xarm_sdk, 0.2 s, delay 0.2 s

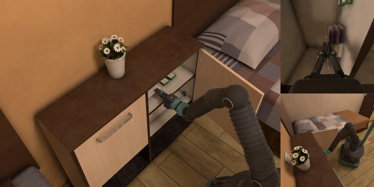R 513 -521 60, 70 -72 0, 0 0 -100, 0. Camera 550 558 1263, 4 -66 -75, -100 1 -5
arm.set_servo_cartesian([513.1, -520.6, 60.2, -89.8, 0.1, -135.7])
arm.set_gripper_position(0)

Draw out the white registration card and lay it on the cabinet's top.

arm.set_servo_cartesian([460.0, -475.1, 102.0, -91.4, -0.3, -136.1])
arm.set_gripper_position(3)
